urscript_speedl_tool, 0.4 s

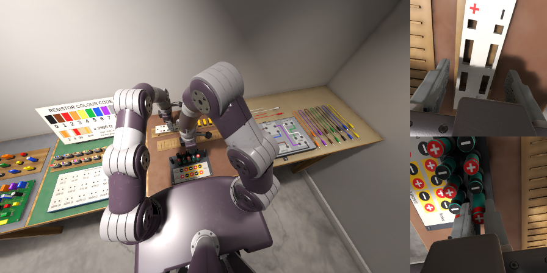R -70 651 321, 1 100 0, -23 1 97, 17. L -212 683 514, 1 100 -1, -18 1 98, 72. Base. Camera 746, 0 85 52, 100 0 0

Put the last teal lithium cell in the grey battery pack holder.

speedl(in_tool([-0.001, 0.000, 0.022, -0.02, -0.01, 0.00]), a=5) # right
rq_move(219) # right
speedl(in_tool([0.002, -0.002, 0.022, 0.00, 0.00, 0.00]), a=5) # left
rq_move(59) # left
set_base([0.000, 0.000, 0.000])
